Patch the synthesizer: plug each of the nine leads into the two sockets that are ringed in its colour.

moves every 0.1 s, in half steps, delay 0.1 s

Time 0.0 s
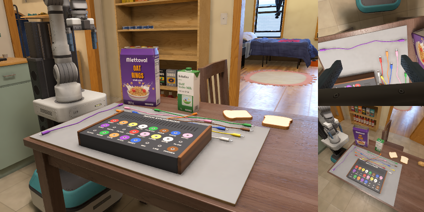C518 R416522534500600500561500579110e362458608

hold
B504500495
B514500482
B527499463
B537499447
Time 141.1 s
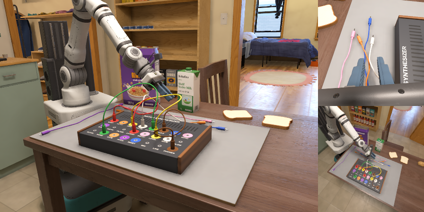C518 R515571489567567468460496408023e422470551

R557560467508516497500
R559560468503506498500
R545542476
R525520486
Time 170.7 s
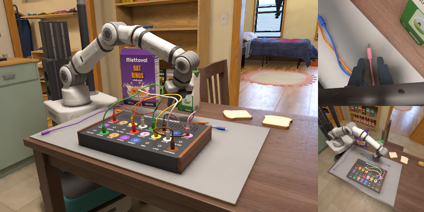C518 R513580507476583550592503540022e455509530

R496510501
hold
R500502500
hold
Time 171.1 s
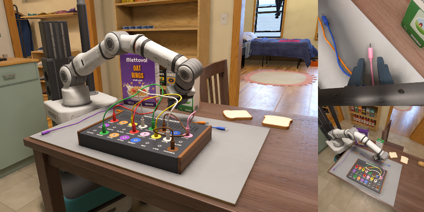C518 R512582506473578557591500542022e456516527

hold
hold
R496510505504500502500
R491520512508502504500
R489526518512504503500
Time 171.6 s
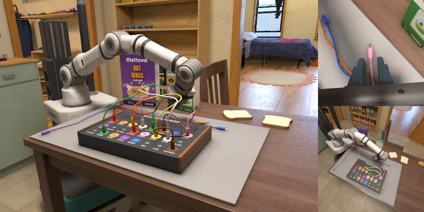C518 R512584506472577558591501542022e457517526

R488528521514504505500
R488528521511502504500
R492526519
R494518515
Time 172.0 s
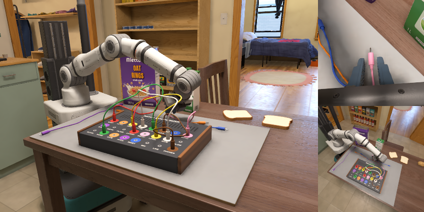C518 R510590510472571565592500540022e457519526

R494514509
R498508504
hold
R500502500500500500478
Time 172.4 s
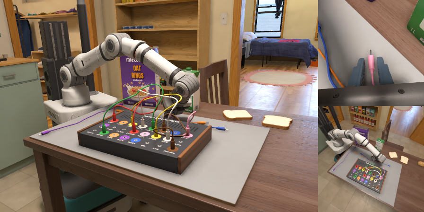C518 R509593512472571565592500540022e457518526

hold
hold
hold
hold
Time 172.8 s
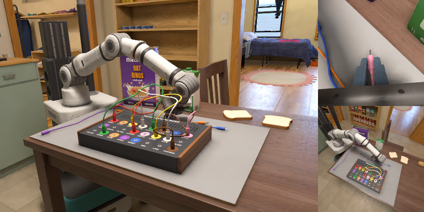C518 R509593512472571565592500540011e457518526

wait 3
R502488499
R502470496
R504440492499496496500
R504420485497492490500
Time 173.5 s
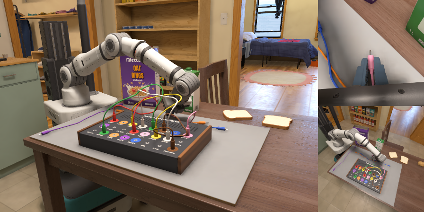C518 R509588512472571565591499540010e456515527

R496412468494486482500
R483412450493480478500
R476412438492474469500
R473412430490470460500
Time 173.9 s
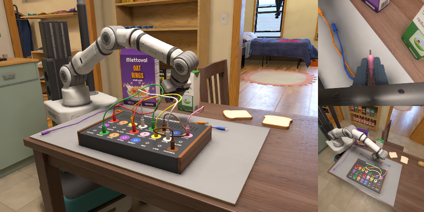C518 R507570503475577558585488552010e450507527

R469412428487466457500
R467418430486462455500
R468426431487462452500
R467430433485462451500
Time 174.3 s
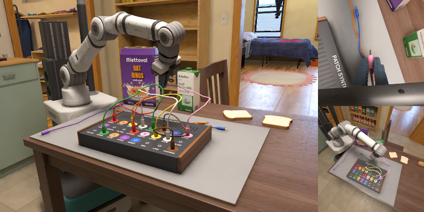C518 R501551488489588546561469573010e440497526

R464436432485460451500
R461440432485460451500
R459448429485460451500
R457452427485460451500
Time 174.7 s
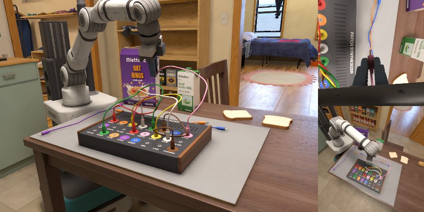C518 R493538473511592537523461589010e428489524

R453462425485462451500
R447470423485462451500
R437482420487462452500
R433494418488464454500
